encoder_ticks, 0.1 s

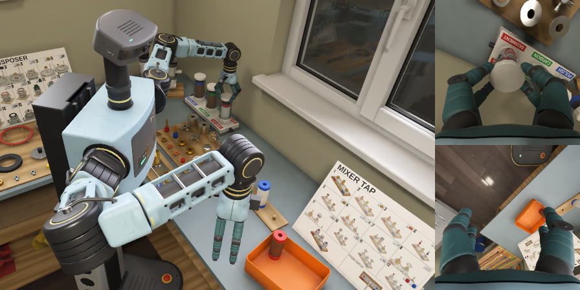R joints 147 59 -123 110 -59 98 135, 400 -265 402, 0 0 -100, 0 100 0, 112, tips 19 -66 131, 19 66 131, -19 66 131, -19 -66 131. L joints 77 106 -89 77 96 -79 -47, 271 681 174, 0 0 -100, -96 29 0, 41, tips 19 28 130, 19 -29 131, -19 -29 131, -19 28 131. Torso joints 719. Base. Camera 411 -782 1061, -9 77 -63, 98 17 8
3720,2724,651,3298,1376,3168,3580,112,19,-66,131,19,66,131,-19,66,131,-19,-66,131,2921,3253,1035,2920,3146,1147,1515,41,19,28,130,19,-29,131,-19,-29,131,-19,28,131,719,0,0,2048

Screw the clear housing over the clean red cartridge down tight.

3720,2724,651,3297,1376,3169,3579,112,19,-66,131,19,66,131,-19,66,131,-19,-66,131,2928,3250,1032,2920,3143,1141,1101,26,19,7,124,19,4,117,-19,4,118,-19,-3,119,719,0,0,2048
